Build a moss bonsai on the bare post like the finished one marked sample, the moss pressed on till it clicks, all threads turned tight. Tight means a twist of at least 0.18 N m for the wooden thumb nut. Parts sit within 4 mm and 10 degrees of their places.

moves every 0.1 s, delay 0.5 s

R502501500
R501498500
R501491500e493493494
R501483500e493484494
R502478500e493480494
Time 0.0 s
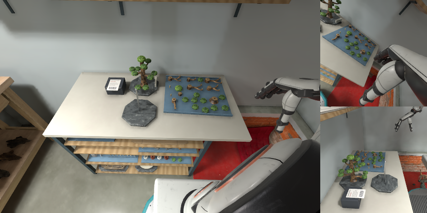C549 R606609339500600500502500600137t521485675i530648677m506649678r482650673l460647646e529534250

R502478499e493481494
R502480499e493481494
R501486500e494481494
hold
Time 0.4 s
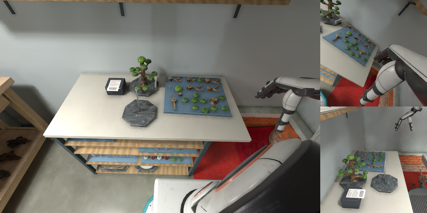C549 R606608339500600500502500600137t521485675i530648677m506649678r482650673l460647646e529535249

hold
hold
hold
hold
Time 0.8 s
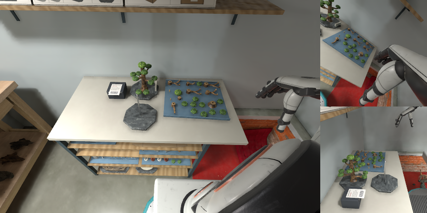C549 R606608339500600500502500600137t521485675i530648677m506649678r482650673l460647646e529534250

B500501500
B504509504
B511522511
B517535518
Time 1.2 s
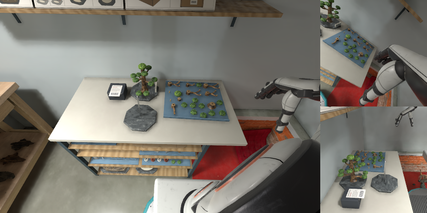C549 R606609339500600500502500600137t521485675i530648677m506649678r482650673l460647646e529534250

B520542522
B520543522
B516537518
B511525512
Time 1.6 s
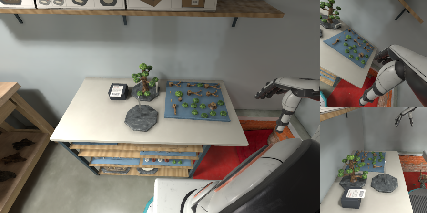C549 R605609339500600501502499600137t521484675i530648677m506649678r482650673l460647646e527534250

hold
hold
hold
hold
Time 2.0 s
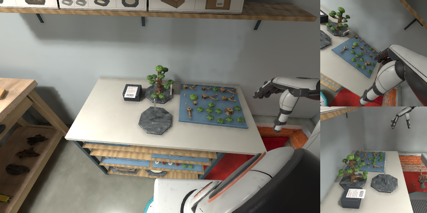C549 R603609339500600500501500600137t521484675i530648677m506649678r482650673l460647646e524534247

hold
hold
hold
hold
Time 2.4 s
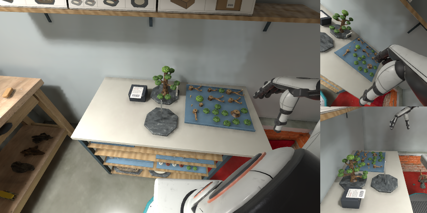C549 R603609339500600500501500600137t521484675i530648677m506649678r482650673l460647646e523534248

Ri498500500m500486500r500495501
Ri495500500m500451489r500467498l501482507
Ri493500499m502422457r502419471l506440504
Ri494500499m503432436r503417436l510412472
Rm503464447r503448427l508431436
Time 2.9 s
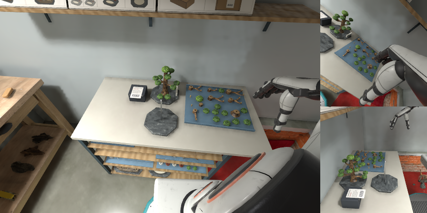C549 R603609339500600500502500600137t521484675i530648677m506649678r482650673l460647646e523534248

Rr501486452l503469440
Rm500497490r501499482l501498466
Rm500500493r500501496l501501493
Rr500500497l501500497
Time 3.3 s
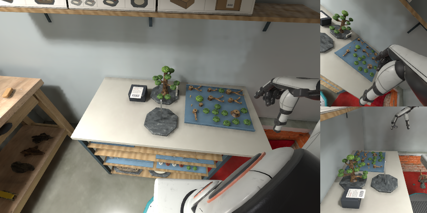C549 R603609339500600500502500600104t521484675i523648676m507571637r484571644l466585648e523534248

Rr500500498l501500498
hold
R500501501t500502501i500491502l500501498
R504511510500503502500t500507501i500485502
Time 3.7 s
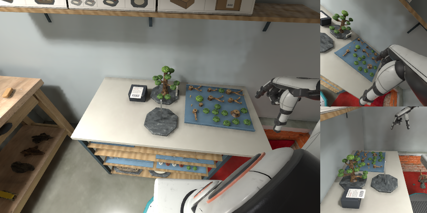C549 R603609339500600500502500600099t521484675i522648676m508561608r486557596l470555588e523534248

R510523521500506504500t500512501i500482501
R515536532500509506500t500514501i500486500
R518544539501511506500i500488500
R519549542502512507500i500487500
R519548541504512506500t499502498i499486500
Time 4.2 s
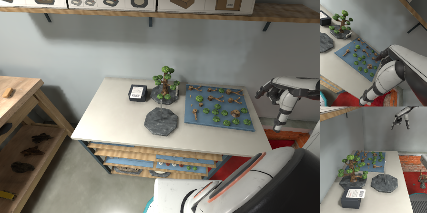C549 R604611341499600500503500600094t522486676i522640678m508562606r486557594l470555585e525534249

R519548541504513506500t500508499i500487500
R519549542504513506500t500511500i500495500
R519549542505513505500t500512500i500495500
R519547541505513505500t500512500
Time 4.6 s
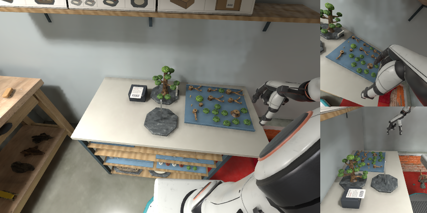C549 R610629357488599500518502598070t522501677i522621678m508562606r486557594l469555585e542532261

R519547540505513505500t500511500
R518547539506513504500t500511500
R515540534505511503500t500501500i500496500m500500499
R512529526504509502500t500499500i500499500m501500500
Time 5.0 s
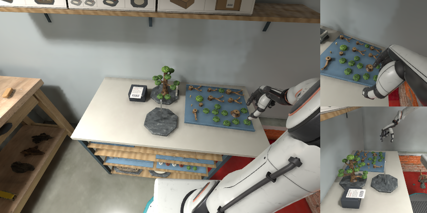C549 R617650375477597506535503593054t521511677i522610678m508562606r486557594l469555585e560536278

R507514514504506500500t500499500
Rt500507500i500497500m500500499r500500499l501500499
R499498500t500503500i500501500m499500500r500501500l501500500
Rt500503500i500499500
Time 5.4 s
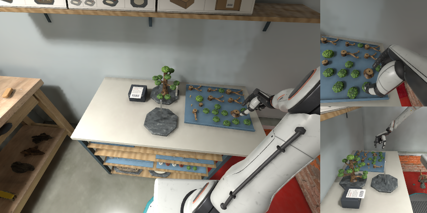C549 R624670392470594514550503586040t521523677i522607678m508562605r486557594l469555585e575547294

Ri500502500m500500501r500500501
R501504504
R502510508
R502517510
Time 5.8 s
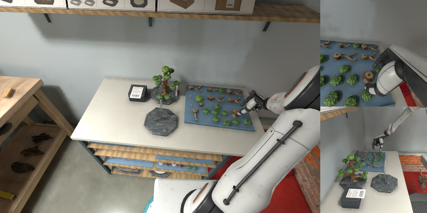C549 R626674396470594519555501584037t522525677i522605678m509562605r486557593l470555584e577549297

R502521510501499500500
R501520507
R501517503501500499500
R500511500
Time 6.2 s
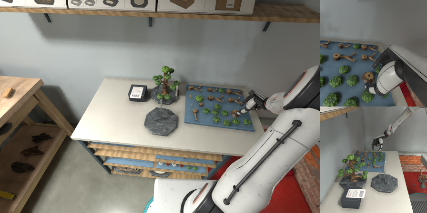C549 R627676399471594519555500584038t521525677i522607678m509562605r486557594l470555585e578551299

R499508499
R499503499
hold
hold
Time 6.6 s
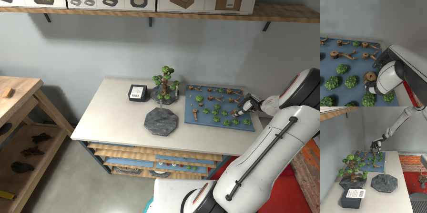C549 R628685402470594519554500584038t521525677i522607678m509562605r486557594l470555585e582557304

hold
hold
hold
R499498499
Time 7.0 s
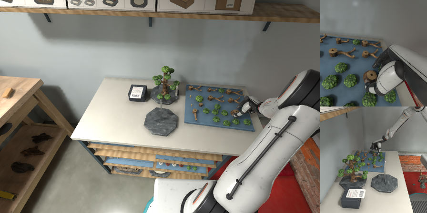C549 R628688402471594519554499584038t521525677i522607678m509562605r486557594l470555585e583558305

hold
R499498499
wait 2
Rt500506500i500496500
hold
Ri500496500
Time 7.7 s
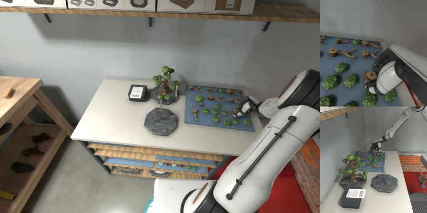C549 R627688402471594519554499584038t521525677i522607678m509562605r486557594l470555585e583557304

Rt500505500i500496500
Rt500504500i500496500
Rt500504500i499496500
Rt500504500i499496500
Rt500504500i499496500
Rt500504500i500495500
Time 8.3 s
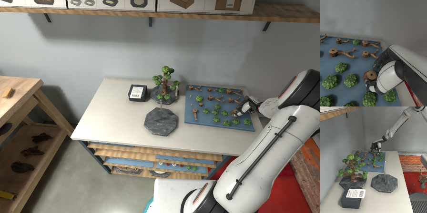C549 R627688402471594519554499584031t521531677i522603678m509562605r486557594l470555585e583557304

Rt500505500i500495500
Rt500505500i500495500
Rt500500499i500499500
Rt500504499i500495499m500500499r500500499l500500499
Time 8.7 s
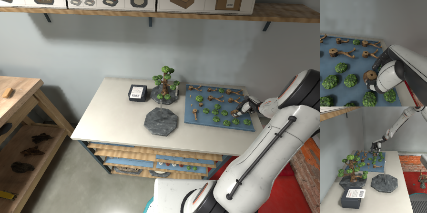C549 R627687402471594519554499584023t521536677i521599678m509561605r486557594l470555585e583557304

Rt500509497i501490497m500500496r500500496l500500496
Rt501513497i502487497m500500495l501500496
Rm500500495r500500496l501501496
Rm500500495r500500496l501501496
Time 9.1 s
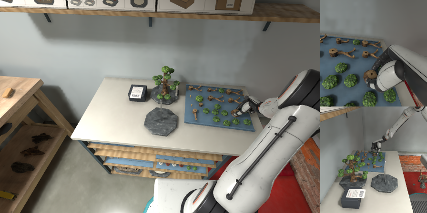C549 R627687402471594519554499584018t521539677i521596679m509561605r486557594l470555585e583557304

Rm500500496r500500496
Rm500500496r500501496l501501497
Rm500500496r500501496l500501497
hold
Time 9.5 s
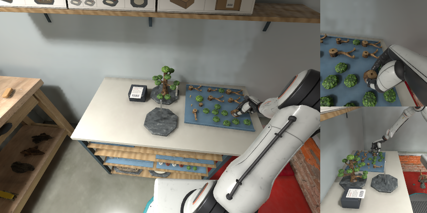C549 R627688402471594519554499584017t521540676i522594678m509562601r486557590l470555581e583557304

R499493499m500500496r499501496l500501497
R498481498
R496470498499502501500m500501497r500501497l500501498
R493467498497506502500m500502498r500502498l500501498
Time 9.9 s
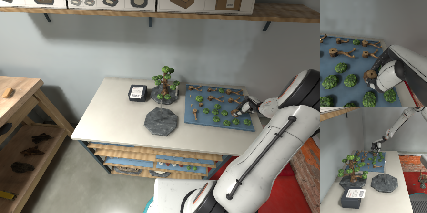C549 R627688402471594519554499584017t521540676i522594678m509562595r486557585l470557577e583557304

R491469497496509503500
R490469497496510503500
R490469497496509503500m500501499r499502499
R488469497496509503500
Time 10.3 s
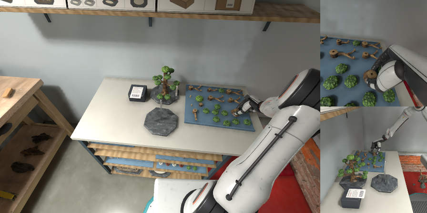C549 R627682401471594520555499584017t521540676i522594678m509562591r486558581l469558574e580554302

R488469497495510503500
R487466497495511503500
R486462496496512504500
R483458495496513504500
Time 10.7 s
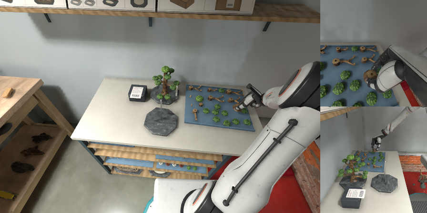C549 R624669401469593519565506575018t521540676i522594678m509564590r486560580l469559572e571546296

R477455494496515504500
R468455493496517505500
R459460492496517504500
R451468491497517503500
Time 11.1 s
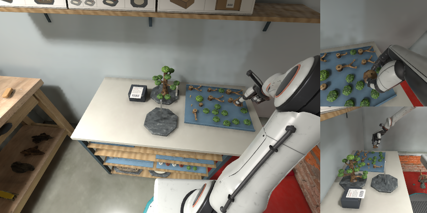C549 R618655399468593520576513563018t521540676i522594678m509564589r485561579l469559572e563540289

R445477490498518503500
R443489489498517503500
R440496489498518502500
R438499489498518500500
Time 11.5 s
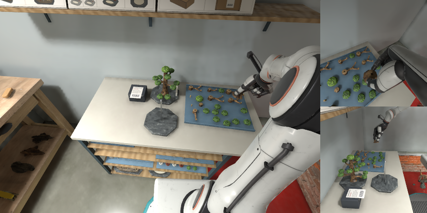C549 R607636397467591524588521542018t521540676i522594678m509564589r485561579l469559572e551535278

R435500488499518499500t502512497
R434500488499519498500
R434501489498519498500
R433501490497519497500
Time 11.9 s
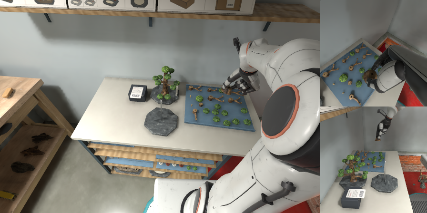C549 R584628393472591531596524516018t521540676i522594678m509564589r485561579l469559572e543532267

R433502490497518496500
R432502490496518495500
R432502490495519495500
R433502491495519494500
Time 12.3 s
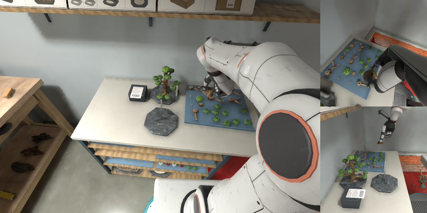C549 R557627387486591538597520486018t522540676i522594678m509564589r485561579l469559572e540532266

R441502492495517495500
R451502493496514497500
R469502495497509498500
R487501497
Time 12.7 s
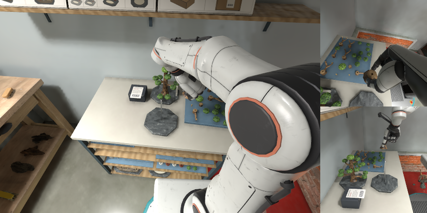C549 R526627382508593536588510454018t522540676i522594678m509564589r485561579l469559572e531535281

hold
hold
hold
R500500499500500501500
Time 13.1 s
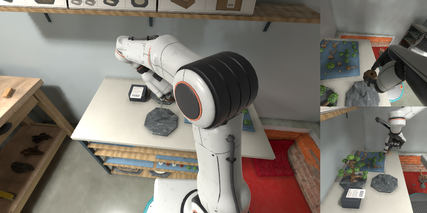C549 R507627378522594528578501437018t522540676i522594678m509564589r485561579l469559572e518543295

R499500501
R496499505499499500500
R492499508498498499500
R488499512498498498500
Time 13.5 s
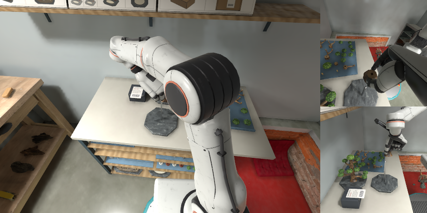C549 R505627378522594527577500436018t522540676i522594678m509564589r485561579l469559572e517543295

R489503511498498498500
R495509505
R501515500
R503519498
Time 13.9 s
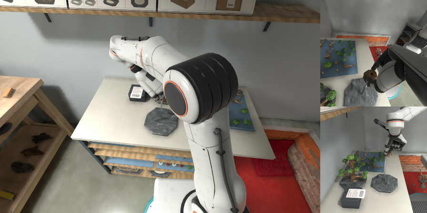C549 R503627380522594526577500437018t522540676i522594678m509564589r485561579l469559572e516545298

R502519499
R501514499
R501509499
R501509499
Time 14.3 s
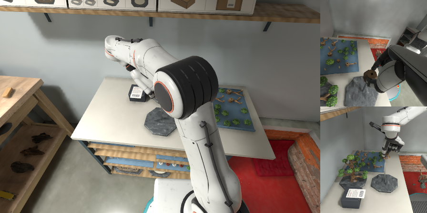C549 R500630383524594524579496438018t522540676i522594678m509564589r485561579l469559572e512549302

R501510499
R501509499
R501506498
hold
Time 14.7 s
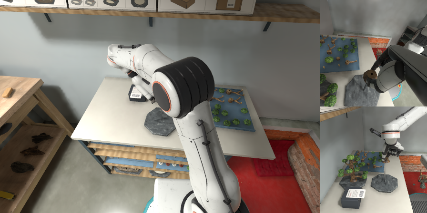C549 R500638383524594524579496438018t522540676i522594678m509564589r485561579l469559572e511550304

hold
hold
hold
R501517499
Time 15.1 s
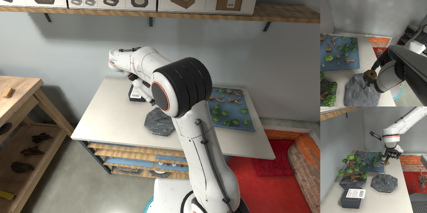C549 R500642383523594524579496438018t523540676i522594678m509564589r485561579l469559572e511551304

R501534499
R502541499500500499500
R502540498t500511498i501488497
R501540499
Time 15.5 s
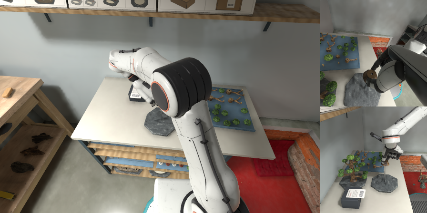C549 R500643384523594525579497438018t523540676i522594678m509564589r485561579l469559572e511551304

R501540499
R502540499
R502539498
R502531498
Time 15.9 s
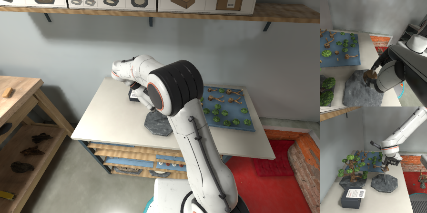C549 R500659384525594524579495438018t523540676i522594678m509564589r485561579l469559572e507556309

R502523499
R501515499
R501509499
hold
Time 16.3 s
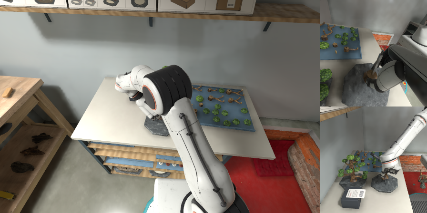C549 R500677384525594524578495438018t522540677i522594678m509564589r485561579l469559572e504563315

hold
hold
Rt500509498i501492498
Rt500503499i500497499
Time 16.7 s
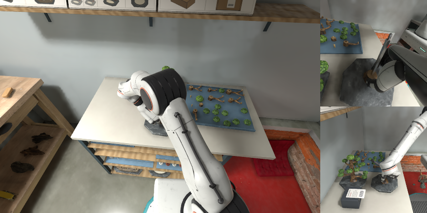C549 R500685384524594525579496438018t523540677i522593678m509564589r485561579l469559572e502566317

Rt500499500i500501500
Rt500499500i500501500
Rt500498500i500502500
Rt500498500i500502500
Rt500494500i500505500m500499503r500499502l500499502
Ri500504500m500499508
R501499499t499497500m500499508r500497508l501497507
Rm500500509r500498506l501498505
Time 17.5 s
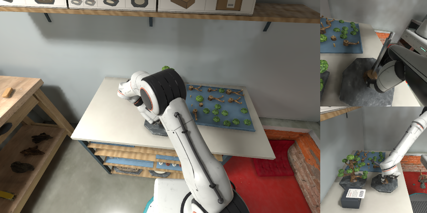C549 R500685384524594524579496439021t522538677i521595678m509564589r485561579l469559572e502566317

Rr501496507l501498508
Rr501498505
Rm500500503l501500505
Rr500500503
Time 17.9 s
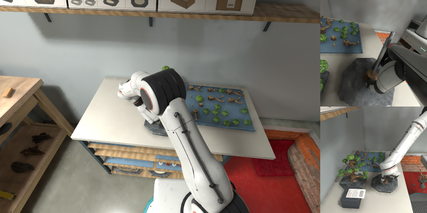C549 R500685384524594524579496438028t522532677i521600678m509563594r486560581l468558574e502566317

Rm500500503r499501502l501500502
Rm500500502r499501502
Rm500499502
R502500499r500501501
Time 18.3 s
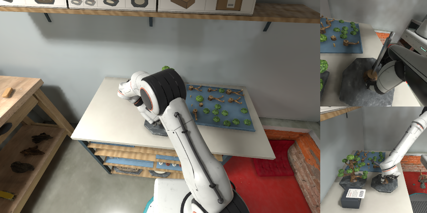C549 R500685384524594524579496438028t522532677i522601678m509563601r487556590l469555582e502566317

Rm499499501
R502499499
hold
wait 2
R498487495t500497500i500503500
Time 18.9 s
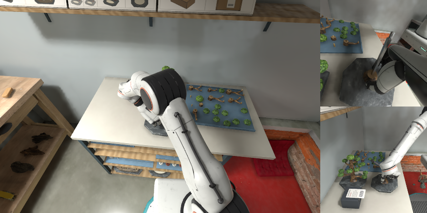C549 R501686384524594524579496438028t522532677i522601678m509562605r486557593l470556585e502566317

R493474488
R486468475501499500500
R486470465500498500500
R508471467500495500500
R534473477500491500500
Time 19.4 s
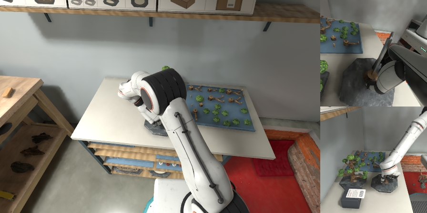C549 R501685383524594524579496438028t522532677i522600678m508562605r486557593l470556585e503565316

R550478491500489500500
R553485504500490500500
R553491514500491499500
R554494520500490499500
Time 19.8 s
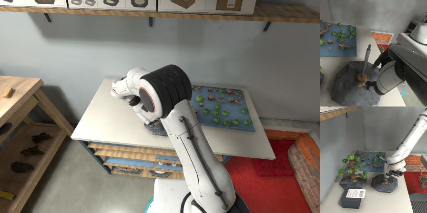C549 R496672372523594526581497441032t521530677i522603678m508562605r486557593l470556585e506553304

R556497524500489499500
R557498526501489499500
R558499528501489499500
R560498530502488499500
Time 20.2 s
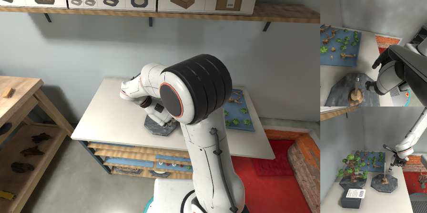C549 R516664371517594530589499455032t521530677i522603678m508562605r486557593l470556585e519542295

R560499530502488499500
R561498530502487500500
R560498530501488500500
R561498530502488499500
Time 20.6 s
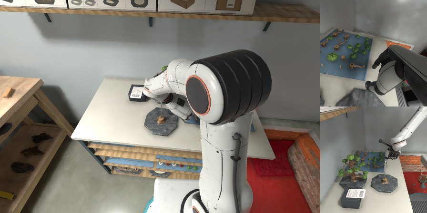C549 R540663383511594533596499471032t521530677i522603678m508562605r486557593l470556585e529539293

R560499530502488499500
R559500531502488499500
R559501533502488499500
R557504535502488500500
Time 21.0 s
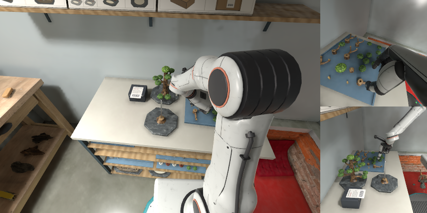C549 R565663397503594535600501490032t521530677i522603678m508562605r486557593l470556585e539539294

R554508537502488500500
R552511540502488499500
R548514542502489500500
R543515540502489500500
